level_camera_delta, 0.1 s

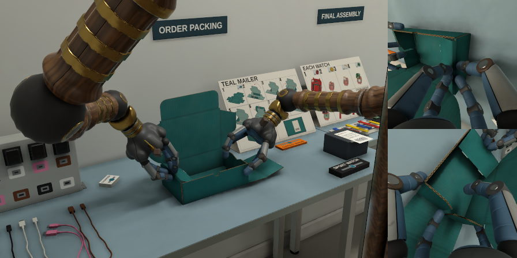R 118 529 1140, -69 64 -34, -44 1 90, 152, tips 0 -79 179, 45 0 179, -1 93 180, -42 1 179. L -94 498 1033, 48 83 29, -18 42 -89, 18, tips 0 26 180, 12 0 180, 0 -12 180, -23 -1 182. Base. Camera 590, -1 34 94, 100 4 0

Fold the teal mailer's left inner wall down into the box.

R500500500500500500485t500504500i500500499m501493501r500500500 L502509499500501500498t500501500i497501498m501502499r503498498 B500500500
